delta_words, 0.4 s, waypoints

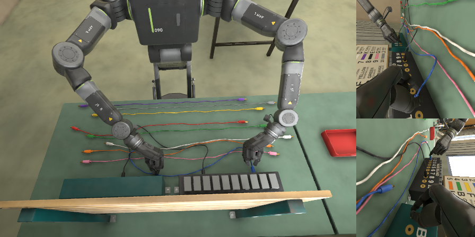R -113 747 182, 5 69 -72, 100 -1 5, 0, tips 14 41 124, 17 53 125, 6 44 68, -10 41 60, -22 41 54. L 282 750 216, -1 69 -72, 100 2 1, 5, tips 15 -32 124, 16 -62 125, 6 -43 74, -10 -40 65, -22 -39 59. Base. Camera 809, -3 87 50, 100 3 0

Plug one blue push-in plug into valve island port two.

R left 1 down 1 near 1 tipaway 0t501503499i501498499m500500500r501500499l501500500 L down 1 near 4 tipaway 0 close 5t500493500i501508500m500500501r500500500l500500500 B500500500
